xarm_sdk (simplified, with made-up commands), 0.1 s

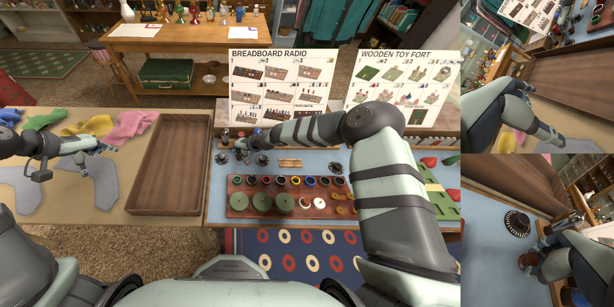R 570 -27 780, 0 0 -100, 72 70 0, 16, tips 12 24 104, 21 54 106, 5 52 105, -9 34 53. L 402 388 975, 0 0 -100, -86 50 0, 61, tips 12 11 103, 13 -89 104, 5 -36 62, -9 -34 55. Base. Camera 127 14 1396, 59 0 -81, 2 -100 1
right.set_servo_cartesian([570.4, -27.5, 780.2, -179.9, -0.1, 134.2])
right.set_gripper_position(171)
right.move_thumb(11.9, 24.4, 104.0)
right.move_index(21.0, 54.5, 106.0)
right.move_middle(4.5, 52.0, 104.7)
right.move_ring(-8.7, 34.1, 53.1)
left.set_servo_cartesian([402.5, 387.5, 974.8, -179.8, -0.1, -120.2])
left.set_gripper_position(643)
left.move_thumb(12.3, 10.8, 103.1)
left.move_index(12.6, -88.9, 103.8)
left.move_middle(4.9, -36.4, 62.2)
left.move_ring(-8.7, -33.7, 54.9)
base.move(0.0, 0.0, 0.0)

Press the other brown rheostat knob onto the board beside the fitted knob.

right.set_servo_cartesian([568.7, -30.4, 802.6, -180.2, 0.2, 134.7])
right.set_gripper_position(13)
right.move_thumb(14.2, 39.9, 99.4)
right.move_index(18.7, 44.0, 102.5)
right.move_middle(4.4, 46.6, 102.6)
right.move_ring(-8.7, 34.1, 51.6)
left.set_servo_cartesian([402.4, 387.4, 974.9, -179.8, -0.1, -120.2])
left.set_gripper_position(647)
left.move_thumb(12.4, 10.8, 103.2)
left.move_index(12.6, -89.8, 103.7)
left.move_middle(4.9, -36.4, 62.3)
left.move_ring(-8.7, -33.7, 54.6)
base.move(0.0, -0.2, 0.0)
